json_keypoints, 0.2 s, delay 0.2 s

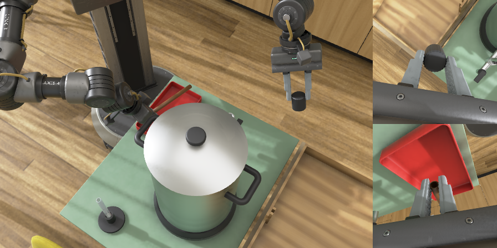R 475 -84 92, -13 45 -88, -97 -26 0, 13. L 740 222 342, 50 -3 -87, -53 -80 -28, 33. Camera 1101 -245 1108, -46 21 -86, 44 90 -2
{"right": {"points": [490.5, -138.7, 198.1, 491.1, -80.2, 92.1, 459.5, -88.8, 92.2]}, "left": {"points": [680.0, 225.7, 445.5, 725.8, 200.4, 334.3, 754.1, 242.9, 349.0]}}

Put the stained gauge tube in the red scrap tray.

{"right": {"points": [490.3, -138.1, 175.2, 488.9, -80.3, 69.2, 461.4, -87.8, 69.3]}, "left": {"points": [679.8, 225.9, 445.6, 728.1, 204.4, 335.7, 751.5, 239.4, 347.8]}}
